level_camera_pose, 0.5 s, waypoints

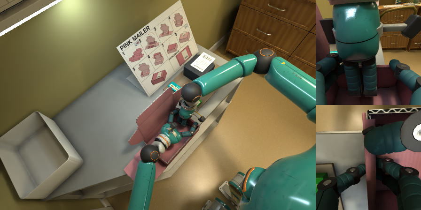R 57 768 316, -3 100 -4, -68 -5 -73, 4, tips 0 -10 143, 12 12 145, -12 11 145. L 56 705 301, 65 27 71, 72 11 -69, 67, tips 0 45 146, 12 -37 146, -12 -42 146. Base. Camera 792, -9 88 46, 99 10 0
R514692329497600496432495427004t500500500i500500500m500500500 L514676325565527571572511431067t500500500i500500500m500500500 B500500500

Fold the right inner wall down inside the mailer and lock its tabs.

R514693329498600496432495427000t500508497i500488495m500489495 L513681325564529571571511431063t500495500i500498500m500503500
